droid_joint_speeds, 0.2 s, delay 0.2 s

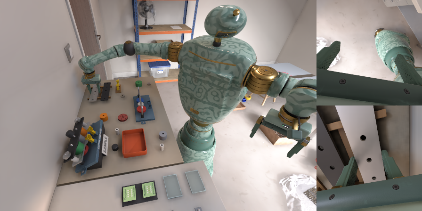R joints 93 69 -97 58 123 -96 -36, 475 -615 922, -1 -1 -100, 80 -61 0, 48. L joints 85 92 -54 134 157 -135 95, 301 380 1087, 0 0 -100, 0 -100 0, 110. Torso joints 314. Base. Camera 824 312 1528, -57 -52 -63, -69 73 2

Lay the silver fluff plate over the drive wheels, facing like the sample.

[0.09, 0.09, 0.06, 0.23, -0.01, -0.16, -0.17, 0.66, 0.00, 0.00, 0.00, 0.00, 0.00, 0.00, 0.00, 0.00, 0.000, 0.000, 0.000, 0.00]
